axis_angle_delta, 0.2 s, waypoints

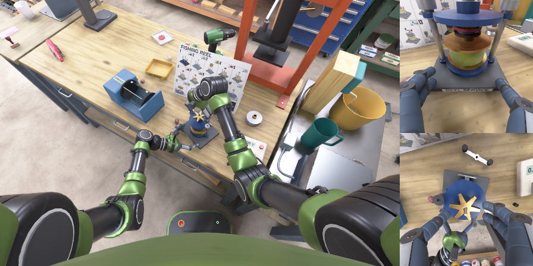R 568 -8 1069, -2 -3 -100, -55 -84 4, 58, tips 0 -38 145, 12 37 147, -12 37 146. L 532 42 934, 57 -69 -45, -79 -61 -7, 109, tips 0 63 146, 12 -63 147, -12 -63 147. Base. Camera 94 -1 1802, 46 -1 -89, -2 -100 0

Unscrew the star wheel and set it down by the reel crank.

right position: 0.1 0.0 -1.1; gripper: 5.9; thumb: 0.0 0.0 0.0; index: 0.0 0.0 0.0; middle: 0.0 0.0 0.0
left position: -0.3 0.0 -1.1; rotation: 0.96 0.26 -0.13 1.4; gripper: 11.0; thumb: 0.0 0.1 0.0; index: 0.0 0.0 0.0; middle: 0.0 0.0 0.0
base: 0.0 0.0 0.0
